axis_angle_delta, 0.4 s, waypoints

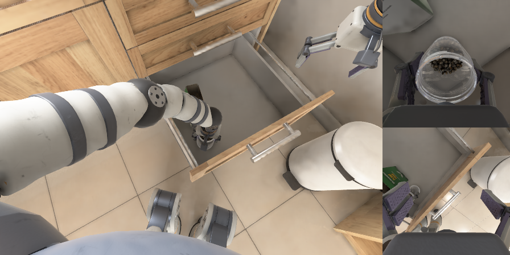R 553 -236 612, 10 -1 -100, -8 -100 0, 120. L 402 17 258, 5 0 -100, 2 -100 0, 78. Camera 159 15 981, 35 10 -93, 27 -96 0

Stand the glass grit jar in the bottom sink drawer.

right position: 0.1 0.0 0.0; rotation: 0.69 -0.72 -0.07 0.1; gripper: 12.0
left position: 0.0 0.0 0.0; rotation: -0.09 -0.75 0.66 0.4; gripper: 11.8
